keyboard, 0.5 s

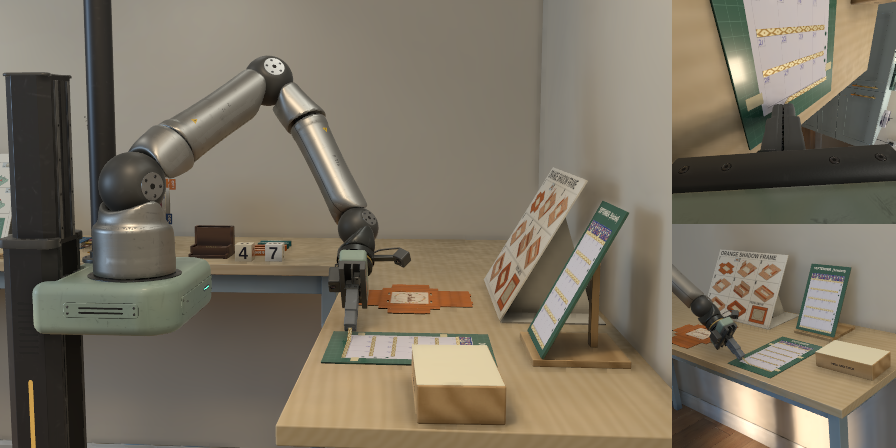R 24 351 1507, -8 64 -76, -6 -77 -64, 0. Camera 1178, 0 12 99, 100 0 0

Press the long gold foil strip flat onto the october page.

> w1 z13
